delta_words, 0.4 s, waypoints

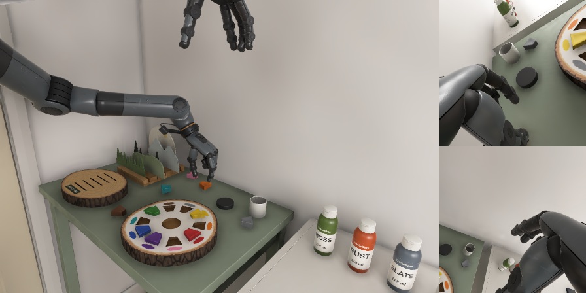R -13 -14 565, 0 100 0, 83 0 55, 96, tips 17 -13 122, 29 106 123, 6 107 125, -18 107 121. L -44 387 835, -1 100 -1, -90 0 43, 24, tips 17 -18 123, 26 -75 125, 6 -44 75, -13 -40 66. Camera 453, 1 33 95, 100 -3 0

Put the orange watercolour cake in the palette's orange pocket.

R left 1 up 1 near 1t500500500 L right 2 down 14 away 40 tipaway 1 open 1t499500500i499500500m500500500r500500500
